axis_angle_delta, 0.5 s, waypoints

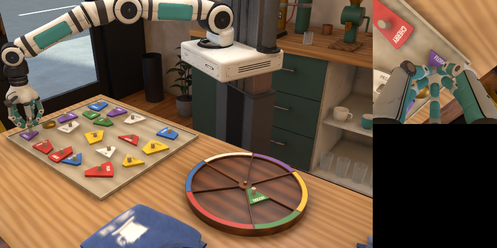R 808 -76 66, 4 0 -100, 15 -99 1, 25, tips 0 -21 146, 19 -6 146, 12 16 147, -12 16 147, -20 -6 147. Base. Camera 803 1179 637, -40 -79 -47, -88 47 -3

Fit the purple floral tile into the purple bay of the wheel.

position: -0.1 -0.2 -2.8; gripper: 2.4; thumb: 0.0 0.0 0.0; index: 0.0 0.0 0.0; middle: 0.0 0.0 0.0; ring: 0.0 0.0 0.0; little: 0.0 0.0 0.0
